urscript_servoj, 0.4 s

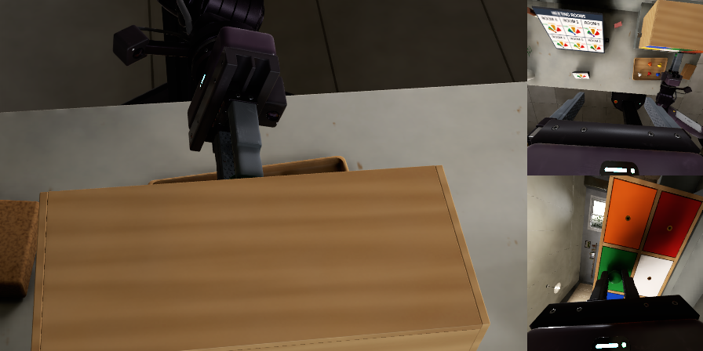R joints 28 13 -82 76 69 -22 -77, 594 -20 211, 100 0 1, 1 -30 -96, 24. L joints 144 34 -132 92 -84 41 134, 499 246 483, 0 0 -100, 0 -100 0, 110. Torso joints 861. Camera 1000 -68 754, -60 10 -79, 11 99 4
servoj([0.4844, 0.2327, -1.4288, 1.3215, 1.2047, -0.3842, -1.3509]) # right
rq_move(199) # right
servoj([2.5086, 0.5991, -2.2981, 1.6142, -1.4589, 0.7239, 2.3432]) # left
rq_move(0) # left
set_torso([0.861])

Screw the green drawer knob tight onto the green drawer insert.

servoj([0.3617, 0.1961, -1.2329, 1.3495, 1.0999, -0.2558, -0.5517]) # right
rq_move(207) # right
servoj([2.5070, 0.5973, -2.2989, 1.6110, -1.4584, 0.7243, 2.3417]) # left
